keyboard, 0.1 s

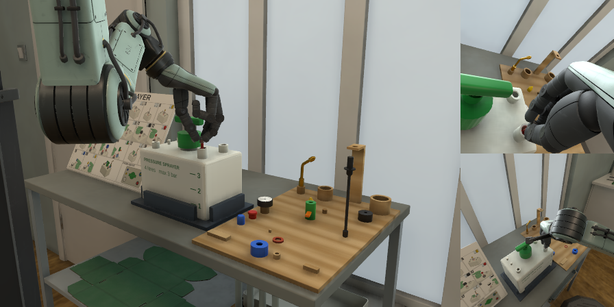R -69 177 892, 9 100 2, 97 -9 23, 3, tips 20 45 149, 31 67 150, 8 67 151, -13 50 69. Base. Camera 385, 0 24 97, 100 1 0

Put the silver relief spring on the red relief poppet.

> f5 x3
